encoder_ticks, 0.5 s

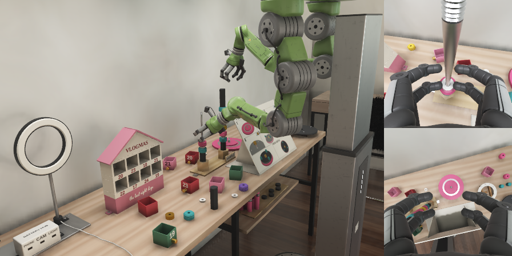R joints 3 -13 83 59 122 140 -136, 558 -240 392, 33 -7 -94, -23 -97 0, 52, tips 18 -34 133, 18 34 133, -18 33 133, -18 -34 133. L joints -27 -28 31 92 128 65 -62, 517 104 174, 77 12 -63, 16 -99 0, 21, tips 18 18 131, 18 -18 131, -18 -18 130, -18 18 130. Torso joints 827. Base. Camera -413 1283 674, 61 -74 -29, -78 -63 -4
2087,1904,2987,2719,3441,3646,498,52,18,-34,133,18,34,133,-18,33,133,-18,-34,133,1740,1727,2406,3097,3509,2788,1339,21,18,18,131,18,-18,131,-18,-18,130,-18,18,130,827,0,0,2048

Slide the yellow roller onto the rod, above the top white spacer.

2087,1903,2989,2719,3440,3647,497,52,18,-34,133,18,34,133,-18,34,133,-18,-33,133,1738,1726,2405,3098,3507,2789,1340,48,18,31,131,18,-33,132,-18,-32,130,-18,32,131,827,0,0,2048
